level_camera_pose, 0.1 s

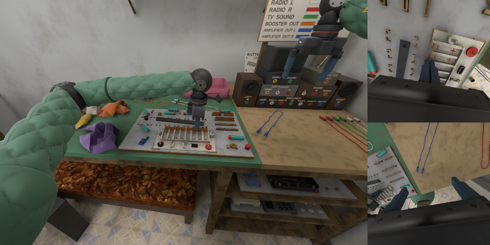R 436 145 500, 0 100 0, 98 0 -21, 110. L 59 368 491, -1 100 0, -8 0 -100, 1. Base. Camera 1232, 0 57 82, 100 0 0
R609536375500600500598500479110 L515592373499600500492500400001 B500500500

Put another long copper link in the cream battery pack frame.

L515592373500600500492500400015
